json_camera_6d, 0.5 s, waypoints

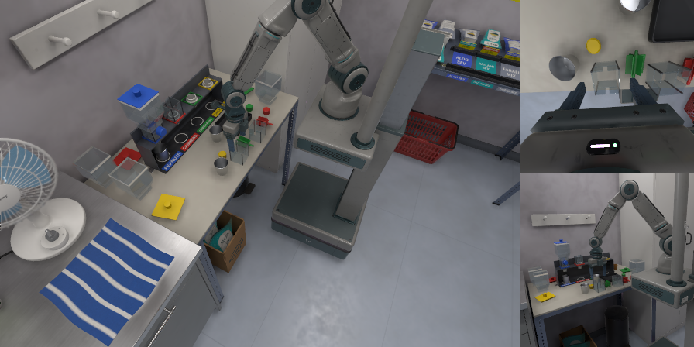R -90 -130 1140, 0 60 80, 42 -73 54, 82. Base. Camera 940, 0 -60 -80
{"arm": {"position": [-0.090, -0.130, 1.140], "rotation": [-0.906, -0.341, 0.251, 0.423, -0.727, 0.541], "gripper": 0.082}, "base": [0.000, 0.000, 0.000]}

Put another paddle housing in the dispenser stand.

{"arm": {"position": [-0.086, -0.127, 1.142], "rotation": [-0.906, -0.340, 0.253, 0.424, -0.727, 0.540], "gripper": 0.082}, "base": [0.000, 0.000, 0.000]}
